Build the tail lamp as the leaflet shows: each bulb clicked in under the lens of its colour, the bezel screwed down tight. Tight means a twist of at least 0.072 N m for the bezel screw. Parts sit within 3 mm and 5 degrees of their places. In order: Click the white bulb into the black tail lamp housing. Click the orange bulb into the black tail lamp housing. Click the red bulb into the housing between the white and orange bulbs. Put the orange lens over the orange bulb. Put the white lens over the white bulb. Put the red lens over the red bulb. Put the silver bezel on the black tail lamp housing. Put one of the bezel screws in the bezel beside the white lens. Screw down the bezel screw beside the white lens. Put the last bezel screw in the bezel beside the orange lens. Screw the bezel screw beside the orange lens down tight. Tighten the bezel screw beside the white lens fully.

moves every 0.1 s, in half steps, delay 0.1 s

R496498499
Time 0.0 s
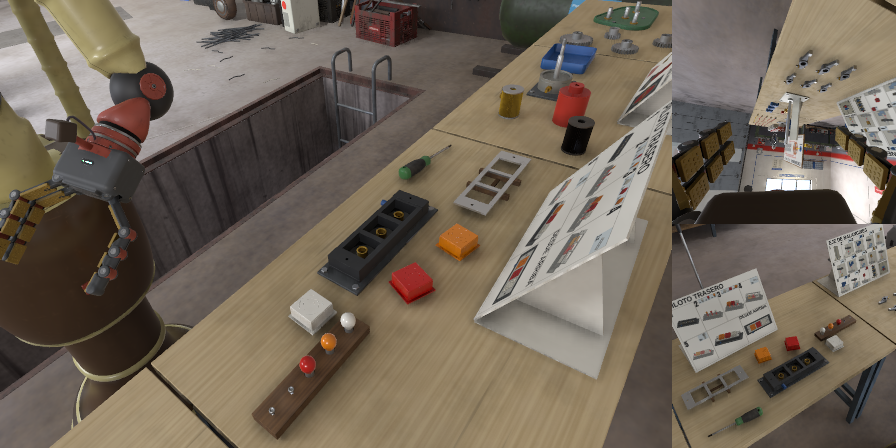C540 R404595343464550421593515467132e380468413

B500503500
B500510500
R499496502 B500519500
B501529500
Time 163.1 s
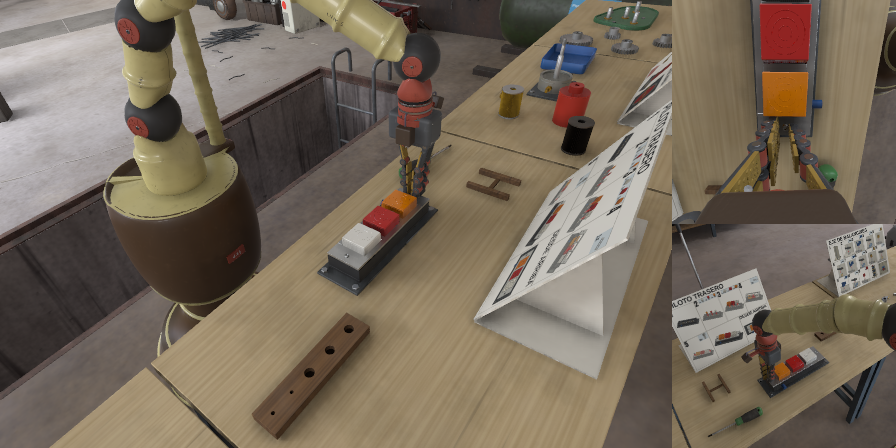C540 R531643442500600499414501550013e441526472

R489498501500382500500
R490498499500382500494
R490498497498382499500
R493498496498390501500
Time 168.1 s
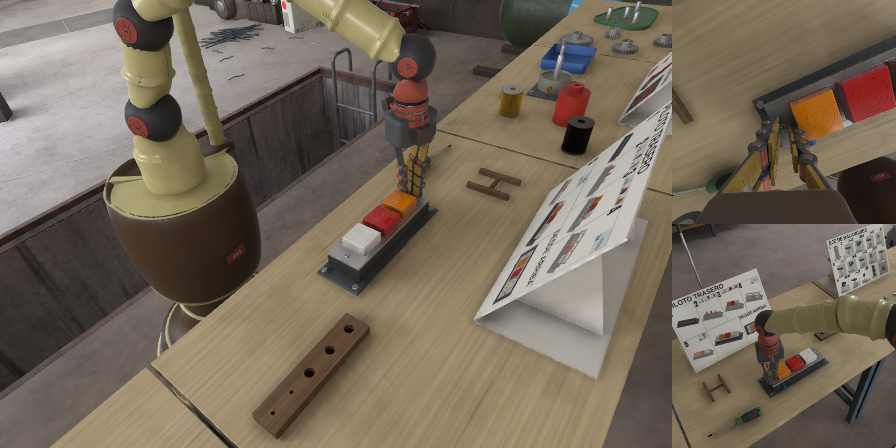C540 R530643442501600500418501443012e440525472

R498496499500542500500
R502496501500590500500
R504496501500616500497
R504496499500620500500
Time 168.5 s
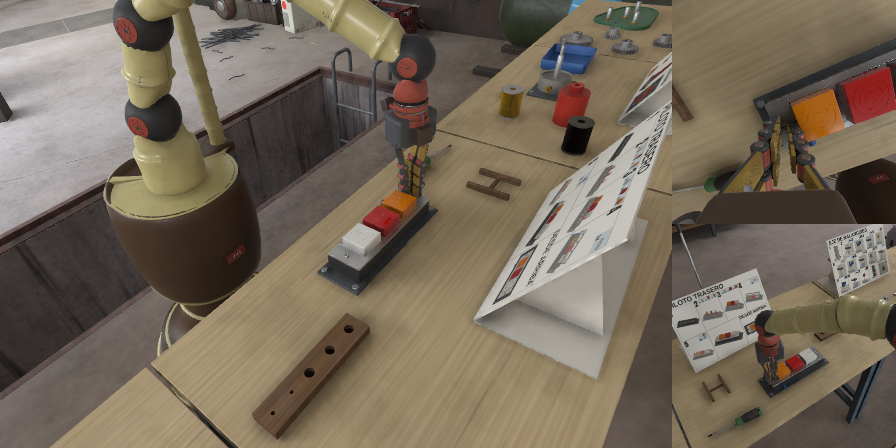C540 R530643443501600500409500457008e440525472

R505496497501620498500
R505496497501620498505
R504496495501620498500
R504496495501612498500
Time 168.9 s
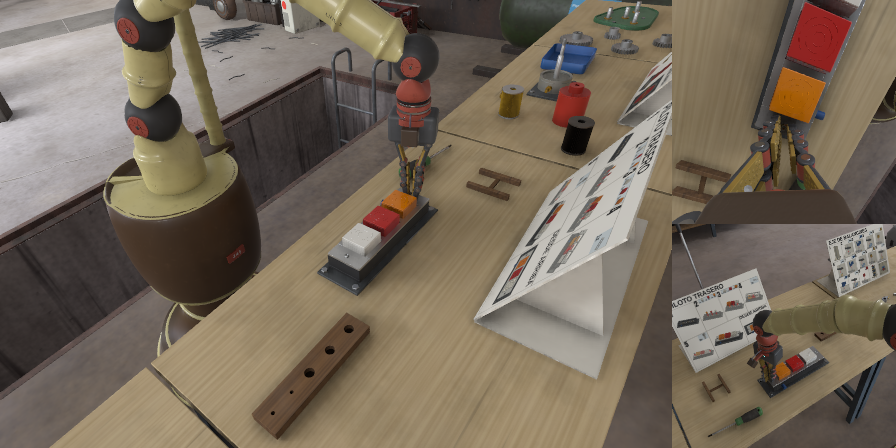C540 R531643443500600500408500539008e441526472

R502496494498574499500
R501496498498524499500
R497498503500460500500
R493498504501410498500
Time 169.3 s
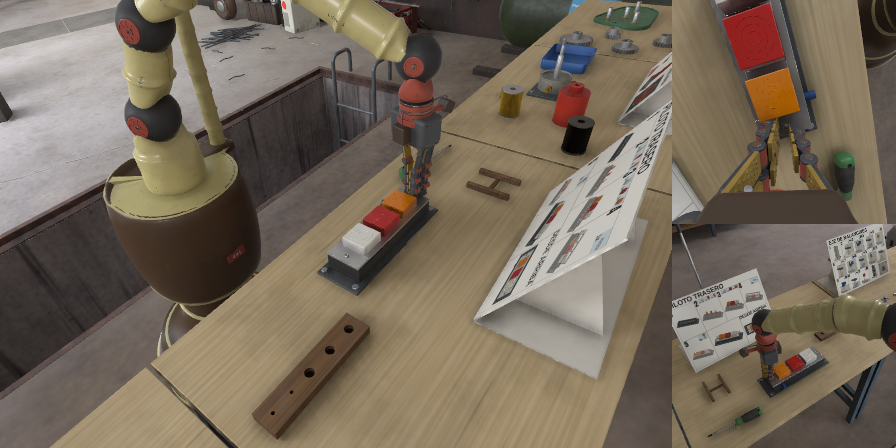C540 R532643442500600499440501580013e441526472

R491498502500386500500
R489498501498382499500
R491498502498382499500
R490498499500382500495
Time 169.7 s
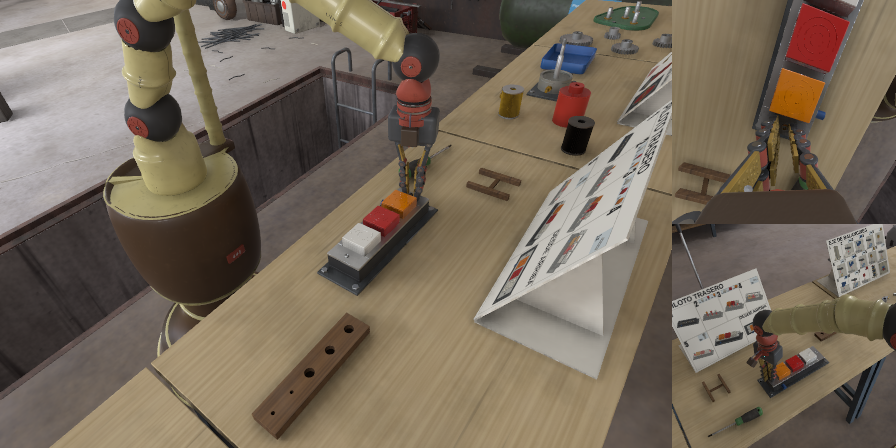C540 R531643442501600499402501521013e441526472

R490498497499382502500
R493498496500390500500
R494498498500428500500
R496498499500478500500
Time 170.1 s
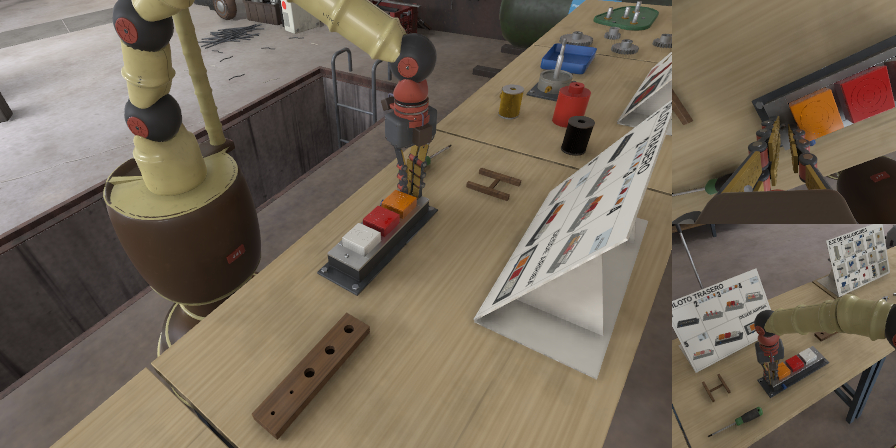C540 R530643442501600500418500443010e440525472

R498496501500540500497
R499496502500590500500
R501496502500614500500
R504496501500620500500
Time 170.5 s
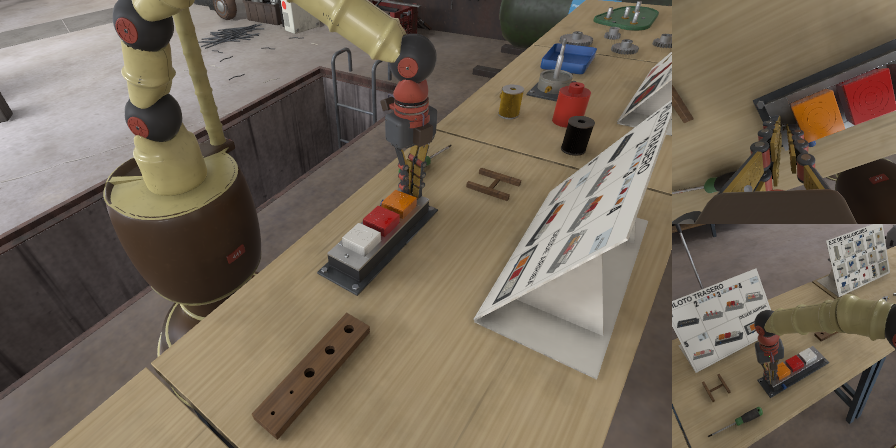C540 R530643442501600500409500458008e440525472

R504496499501620498500
R504496499501618498505
R505496497501618498500
R504496495501610498500
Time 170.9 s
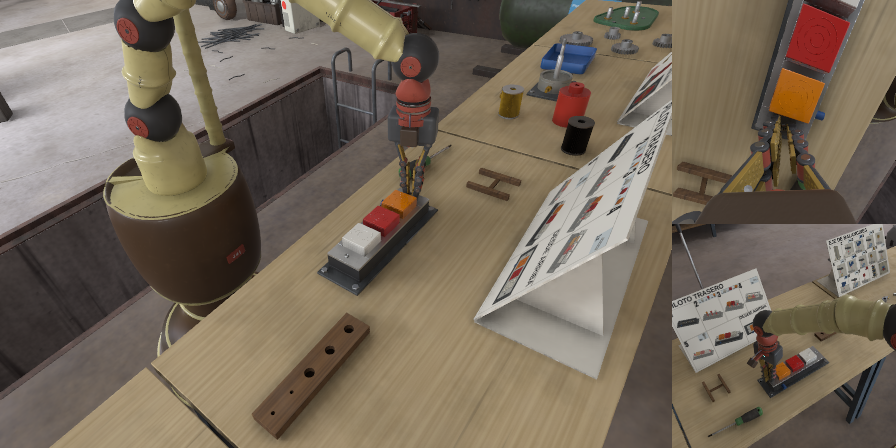C540 R531643442500600499408501540008e441526472

R503496497501572498500
R501496498501522498500
R498498501500458500500
R493498502500410500500
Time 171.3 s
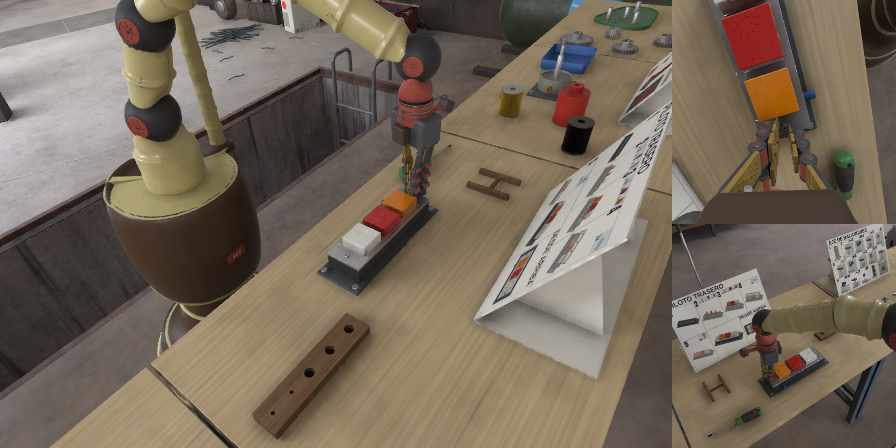C540 R532643442500600500440500580013e441526472

R491498503498386499500
R491498502498382499500
R489498501500382500500
R490498499500382500494
